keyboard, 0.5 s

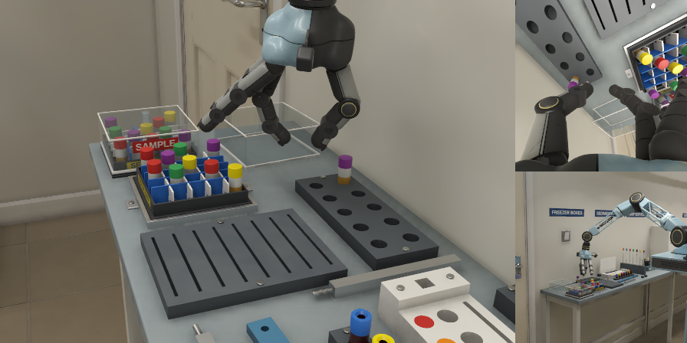R 63 273 749, -2 99 13, -98 -4 17, 27, tips 0 -26 176, 30 125 156, 0 25 178, -30 123 159. Camera 370, 1 41 91, 100 -1 0

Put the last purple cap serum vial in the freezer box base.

> d58 f15 w10 e13 l1
